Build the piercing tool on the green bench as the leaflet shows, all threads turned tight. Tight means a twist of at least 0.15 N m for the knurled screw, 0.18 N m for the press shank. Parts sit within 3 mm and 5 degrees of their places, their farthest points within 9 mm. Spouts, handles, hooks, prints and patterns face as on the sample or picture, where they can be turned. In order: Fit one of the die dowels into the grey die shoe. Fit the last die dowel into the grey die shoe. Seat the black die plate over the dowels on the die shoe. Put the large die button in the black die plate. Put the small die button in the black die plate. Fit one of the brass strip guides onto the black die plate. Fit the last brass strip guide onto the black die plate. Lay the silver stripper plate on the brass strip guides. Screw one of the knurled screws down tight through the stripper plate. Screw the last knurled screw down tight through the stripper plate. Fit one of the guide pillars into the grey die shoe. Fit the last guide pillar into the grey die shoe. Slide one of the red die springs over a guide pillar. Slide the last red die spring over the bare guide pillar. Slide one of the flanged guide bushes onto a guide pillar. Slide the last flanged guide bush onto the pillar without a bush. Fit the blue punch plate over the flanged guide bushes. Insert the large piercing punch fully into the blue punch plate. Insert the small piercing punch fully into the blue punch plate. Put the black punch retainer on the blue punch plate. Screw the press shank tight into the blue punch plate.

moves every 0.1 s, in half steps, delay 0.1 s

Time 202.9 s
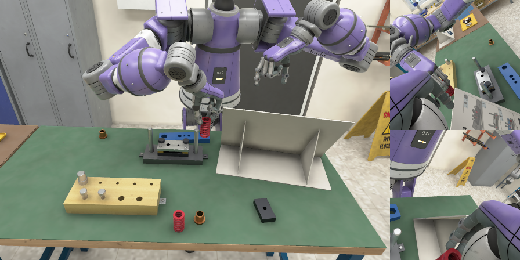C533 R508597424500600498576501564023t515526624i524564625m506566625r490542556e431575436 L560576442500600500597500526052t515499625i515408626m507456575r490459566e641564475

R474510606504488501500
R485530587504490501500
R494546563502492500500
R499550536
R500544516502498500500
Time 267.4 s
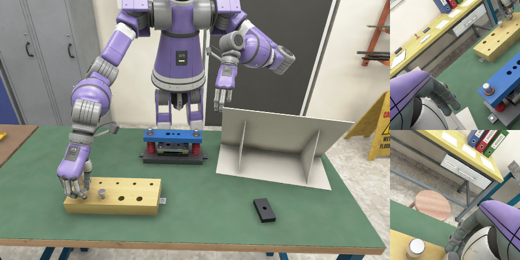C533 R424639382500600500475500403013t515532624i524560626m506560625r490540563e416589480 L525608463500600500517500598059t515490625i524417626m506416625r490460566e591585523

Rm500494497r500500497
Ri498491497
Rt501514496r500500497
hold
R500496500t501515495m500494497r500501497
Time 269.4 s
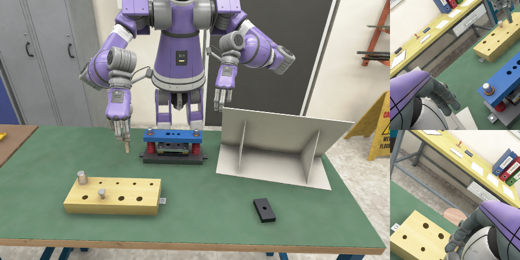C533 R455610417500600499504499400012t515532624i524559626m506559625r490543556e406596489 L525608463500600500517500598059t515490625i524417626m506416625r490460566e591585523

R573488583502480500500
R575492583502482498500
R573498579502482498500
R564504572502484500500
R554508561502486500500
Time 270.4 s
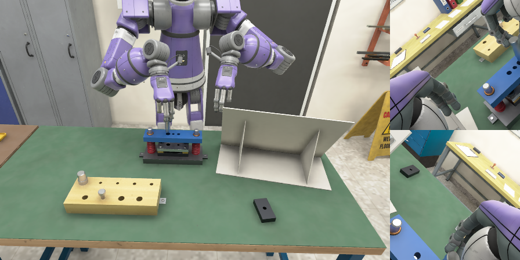C533 R479612445500600500526500403012t515532624i524559626m506559625r490543556e413604493 L525608463500600500517500598059t515490625i524417626m506416625r490460566e591585523

R500506498501500496500e490498503
R500510498501500492500
R500512500
R500510500
R500512500
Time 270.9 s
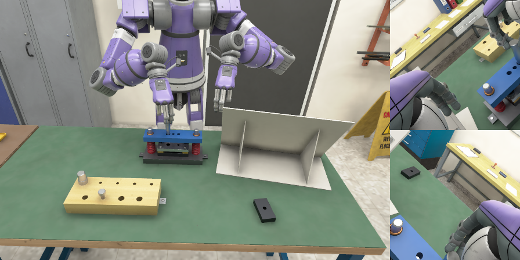C533 R479615445503600500526499403012t515532624i524559626m506559625r490543556e411605495 L525608463500600500517500598059t515490625i524417626m506416625r490460566e591585524

R500516500
R500518500 L500500500
R500520500
R500518500
hold
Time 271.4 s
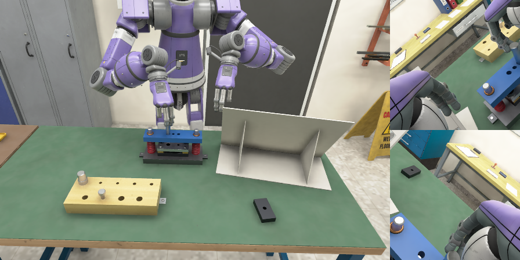C533 R479617444504600500526499403012t515532624i524559626m506559625r490543556e411605496 L525608463500600500517500598059t515490625i524417626m506416625r490460566e591585524

hold
R498512502
Rt502514496i499492497m500495498
R498506500t501505499i500497499m500498499
R498498500t500499500i500501500m500501500
R500490500t500499500i499501500m500501500
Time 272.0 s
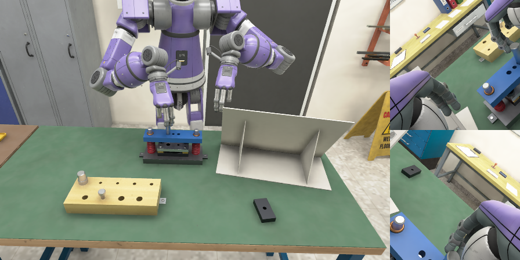C533 R479617445504600500526499403013t515531624i524560626m506559625r490543556e411605496 L525608463500600500517500598059t515490625i524417626m506416625r490460566e591585524

R500482500t500498500i499502500m500502500
R500474500t500498500i500502500m500502500
R502476498498500500500t500497500i500503500m500503500
R504484483488500502500t500499500i500504500m500504500r500499504
R509492473480500503500r500498506
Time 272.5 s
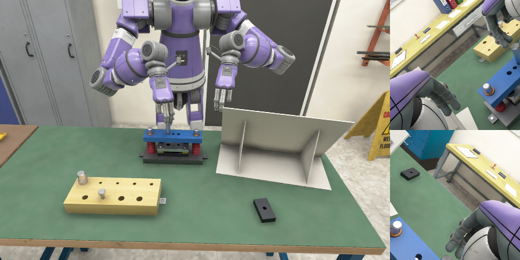C533 R480612443503600496526496404021t515527625i524564626m506563625r490542556e412604494 L525608463500600500517500598059t515490625i524417626m506416625r490460566e591585524

R505502479486500502500r500498508
R501510492
R500516500r500499504
R499518504
R501524504r500500502
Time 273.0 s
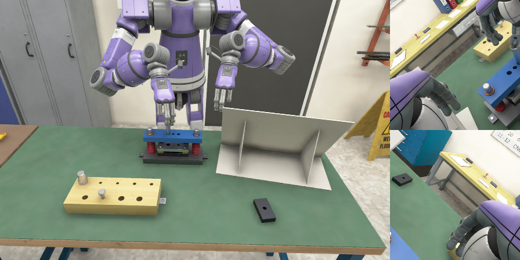C533 R480613440503599490526490404021t515529624i523566626m506565625r490540565e412604495 L525608463500600500517500598059t515490625i524417626m506416625r490460566e591585524

R500530500
R498532500t499494501
R496532501t498492502
R498538500t498489503
R498542500t497486504
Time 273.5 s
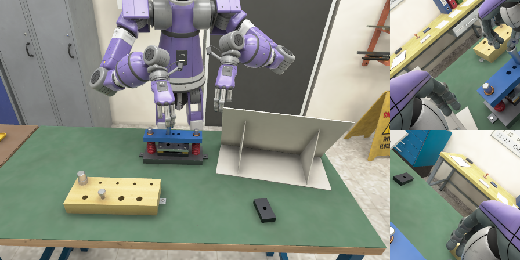C533 R480616441503599490526489404013t516538621i523566626m506565625r490540566e411605496 L525608464500600500517500598059t515490625i524417626m506416625r490460566e591585524

R498536500t497483505
Rt497483504
Rt497484503
Rt497486502
R498516502
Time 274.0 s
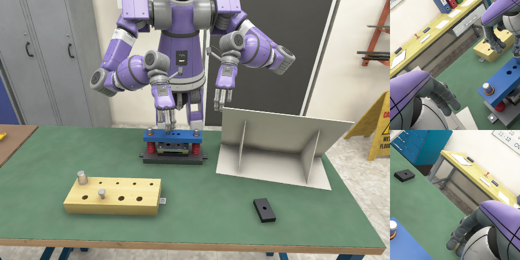C533 R480619440503599490526490404021t515530624i523566626m506565625r490540566e411606497 L525608463500600500517500598059t515490625i524417626m506416625r490460566e591585524

R498522500t498486502
R496532499
R496538501
R496538503
R497538504
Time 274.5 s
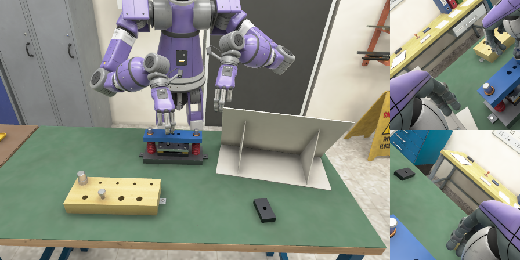C533 R480622440503599490526490404022t515528625i523566626m506565625r490540566e410607499 L525608463500600500517500598059t515490625i524417626m506416625r490460566e591585524

R497536506
R497528504
R497528504t498490500
hold
hold
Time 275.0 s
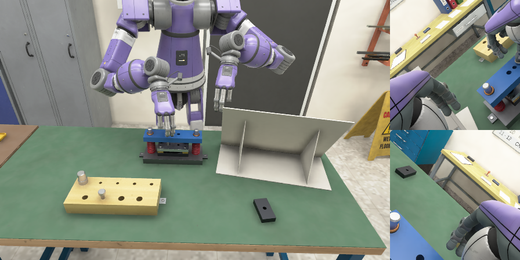C533 R480624440503599490526490404023t514528624i523566626m506565625r490540566e410608500 L525608463500600500517500598059t515490625i524417626m506416625r490460566e591585524

R498514500t499486501i500503499m500504500
R500500500t499479501i500509500m500510500
R500482500t499477501
R498466500t500482500
R493458491t501503500
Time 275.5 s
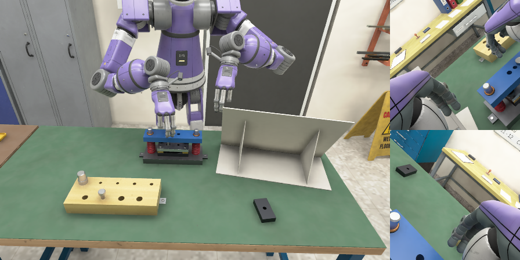C533 R480622440502600491526491404051t513508625i523574626m506574625r490540566e411607498 L525608463500600500517500598059t515490625i524417626m506416625r490460566e591585523

R485462478500504500500t501511500e495478476
R468474458502506500500t501513500
R454486439504508499500
R444496427504510499500
R441500421504510499500
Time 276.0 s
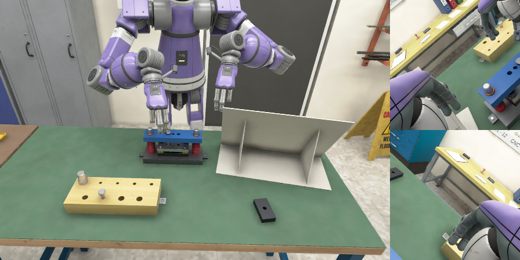C533 R472614430502600492522492403042t515518625i523575626m506575625r490540566e408601493 L525608463500600500517500598059t515490625i524417626m506416625r490460566e591585523

R441504417504510499500
R441508417502510502500
R441514419502510502500
R439516419502510500500
R441520421502510500500
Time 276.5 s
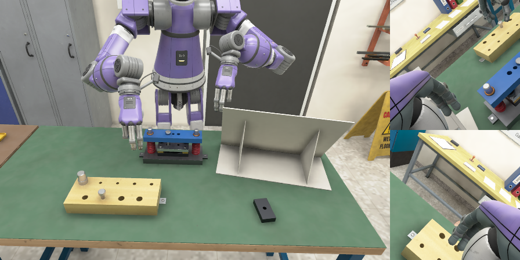C533 R456616408501600496512496401041t515519624i523575626m506575625r490540566e407595488 L525608463500600500517500598059t515490625i524417626m506416625r490460566e591585523

R441524419502510502500
R443530421502510502500
R448532426502510502500
R456536439502508502500
R468540454500506502500
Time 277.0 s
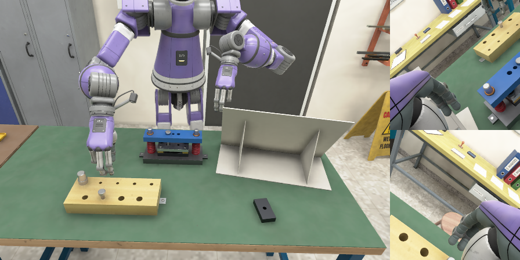C533 R440624386501600500503500400041t515519624i523575626m506575625r490540566e413588480 L525608463500600500517500599059t515490625i524417626m506416625r490460566e591585523

R480542470500506502500
R490536487
R497522496
R500510500
hold
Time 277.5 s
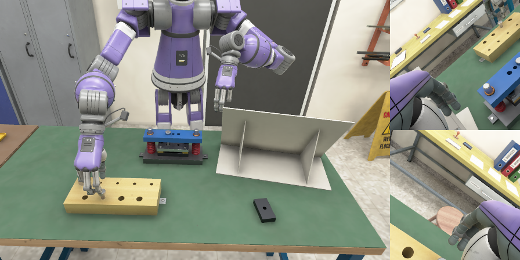C533 R437631382500600500500500400041t515519624i523575626m506575625r490540566e417587478 L525608463500600500517500598059t515490625i524417626m506416625r490460566e591585523

hold
hold
R500514500t500502500i500496500m500498500
R500526498t500504500i500494500m500495500
R502530500t500504500i500494500
R502526500t500505500i500494500m500495500
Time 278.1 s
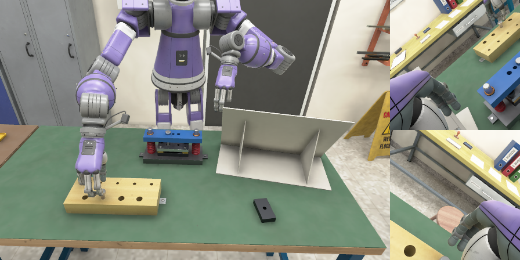C533 R437635382500600500500500400035t515521625i523570626m506572625r490540566e418588479 L525608463500600500517500598059t515490625i524417626m506416625r490460566e591585523

R500522500t500505500i500494500m500495500
R500516500t500505500i500494500
R500508500t500505500i500494500m500495500
Rt500505500i500494500m501495500
Rt500505500i500494500
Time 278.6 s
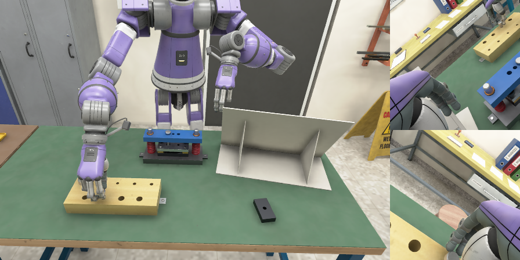C533 R437639382500600500500500400021t515528625i523562626m506565625r490540566e419589479 L525608463500600500517500598059t515490625i524417626m506416625r490460566e591585523

Rt500505500i500493499m500495500
Rt500500499i500499499m500495500
Rm500495500
Rt501506499i499496499m500499500
Rt501514497i499492498m500498498r500500498
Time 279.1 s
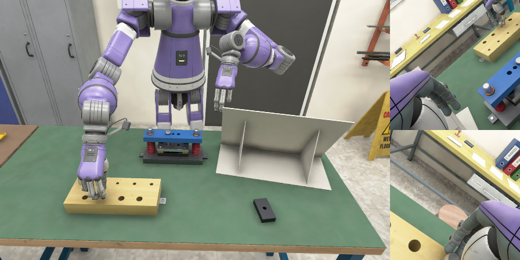C533 R437639382500600500500500400016t515528624i524559625m507559626r490540566e419589479 L525608463500600500517500598059t515490625i524417626m506416625r490460566e591585523

Rt501518496i499490498m499496498r500500497
Rt501516496m499494497
Rt502514496i498491497r500500497
Rr500500497
hold
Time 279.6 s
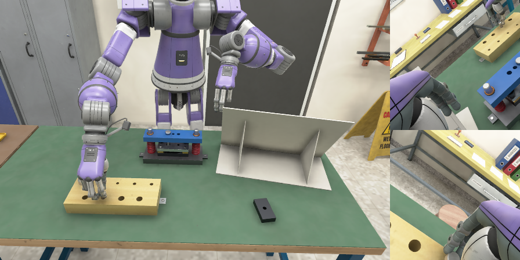C533 R437639382500600500500500400012t514532625i525558626m506560625r490540562e419589479 L525608463500600500517500598059t515490625i524417626m506416625r490460566e591585523

R500498500r500500497
R500482500
R500464500
R500454500r500501497
R500450502t503515496i498491497
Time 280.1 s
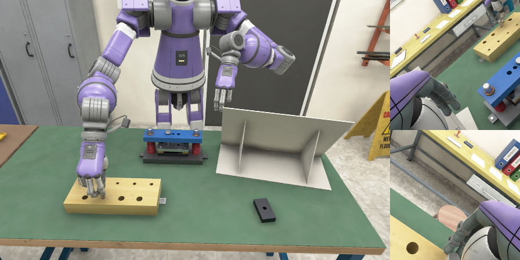C533 R437633382500600500500500400012t514531625i525558626m506560625r490541558e417588479 L525608463500600500517500598059t515490625i524417626m506416625r490460566e591585523

R508446511500494500500t503517494i497490496m500492496
R519442524500486500500t503519494i497489496r500501499
R538446545502478500500m500491496r500502499e469502512
R553450564502474500500e466508519
R562460577502472500500
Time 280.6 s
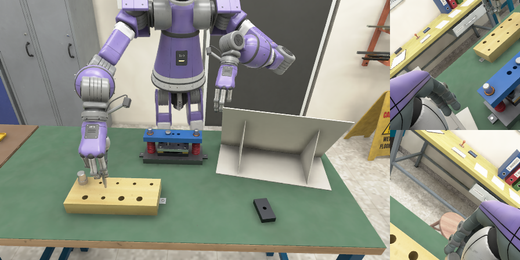C533 R443620389500600500512500401012t514532624i524558626m506560625r490543556e411588481 L525608463500600500517500598059t515490625i524417626m506416625r490460566e591585523

R565466580502472500500
R567472584502472498500
R567476582502472498500
R567480582502472500500
R569484584502470500500
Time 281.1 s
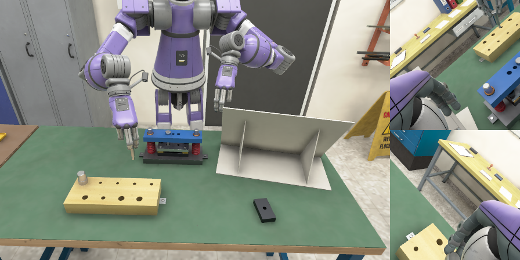C533 R460611410500600499537500407012t514532624i524558626m506560625r490543556e407593486 L525608463500600500517500598059t515490625i524417626m506416625r490460566e591585524

R569488584502470500500
R572490585502470500500
R569492584502472500500
R567496580502474498500
R560502573502476498500
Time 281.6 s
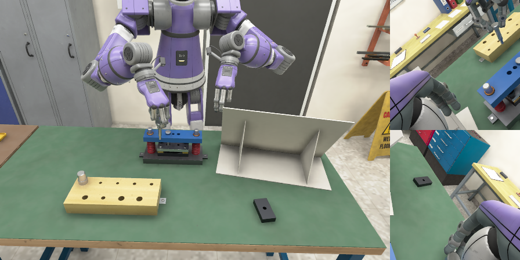C533 R478608433500600500560500420012t514532624i524558626m506560625r490543556e409596488 L525608463500600500517500598059t515490625i524417626m506416625r490460566e591585523

R548510560500480500500
R534518542500484500500
R521524523502490500500
R509516509502494500500
R503506504
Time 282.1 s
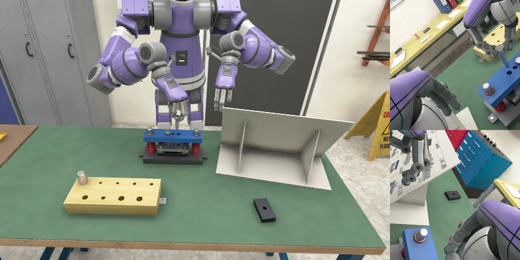C533 R488612445500600500571500429012t514532624i524558626m506560625r490543556e412600490 L525608463500600500517500598059t515490625i524417626m506416625r490460566e591585523

hold
hold
R500504500502500498500
R502508500504500497500
R502510500
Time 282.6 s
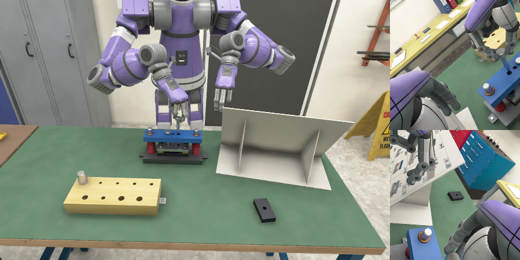C533 R489613445501600501571500430012t514532624i524558626m506560625r490543556e412600490 L525608463500600500517500598059t515490625i524417626m506416625r490460566e591585523

R500510500502500500500
R500512500
R500514500
R500516500
R500516500
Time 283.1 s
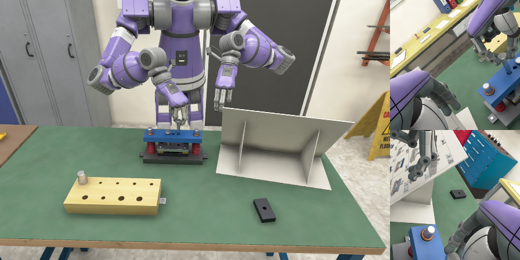C533 R489616445501600502571501430012t514532624i524558626m506560625r490543556e411601492 L525608463500600500517500598059t515490625i524417626m506416625r490460566e591585523

R500510500
hold
hold
R500510500
R500518500
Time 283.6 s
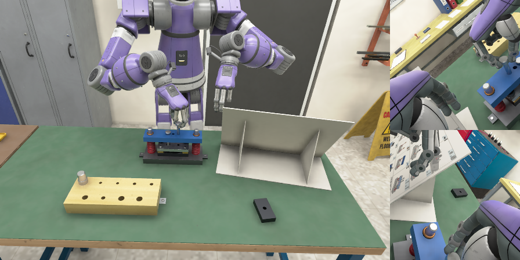C533 R489618445501600502571500430012t514532624i524557626m506560625r490543556e411602492 L525608463500600500517500598059t515490625i524417626m506416625r490460566e591585523

R498518500
hold
hold
Rt504519494i498488496m500492497
R500508500
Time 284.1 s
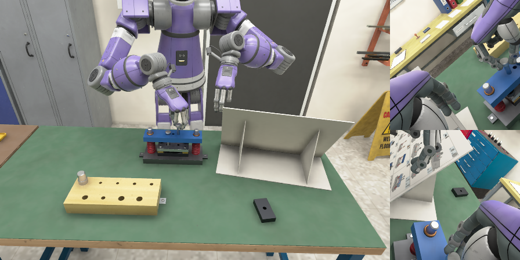C533 R489620445501600502571500430012t514532624i524557626m506560625r490543556e411602493 L525608463500600500517500598059t515490625i524417626m506416625r490460566e591585524

R500520500
R500532500
R498538500
R498536502
R500526502
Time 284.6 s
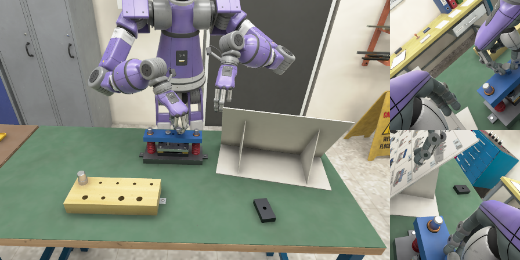C533 R489625445501600502571500430012t515531625i525557626m507560625r490543556e410604495 L525608463500600500517500598059t515490625i524417626m506416625r490460566e591585524

hold
hold
hold
R498504500t502510498i498494498m499496499
R500498500t500499500i500499500m500499500
R500490500i500501500m500501500
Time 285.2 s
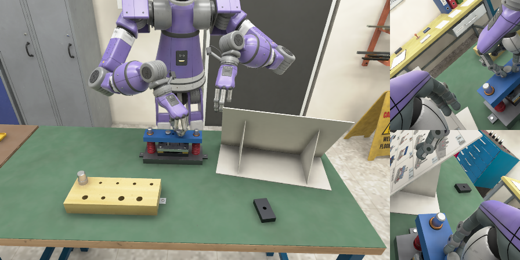C533 R489626445501600502571501430013t515530625i525558626m506560625r490543556e410604496 L525608463500600500517500598059t515490625i524417626m506416625r490460566e591585523

R500484500t500499500i500502500m500502500
R500476500t500499499i500502499m500502499
R502478500498500498500t500498500i500503500m500503500
R511484489489500493500i500508500m500504500r500498504
R519492479482500488500t500499500i499506500m500503500r500497506
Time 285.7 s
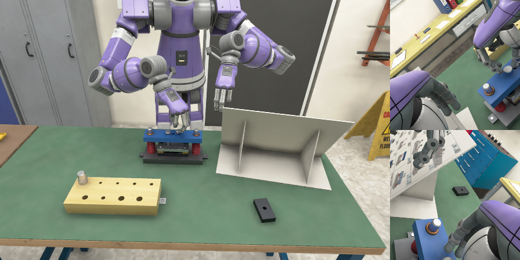C533 R490622444503600499571497430020t514528625i525562626m507564625r490543556e411604494 L525608463500600500517500598059t515490625i524417626m506416625r490460566e591585523

R516502484487500492500r500497507
R505510495r500499506
R500516500t501501500r500500504
R498518502r500500503
R498524502
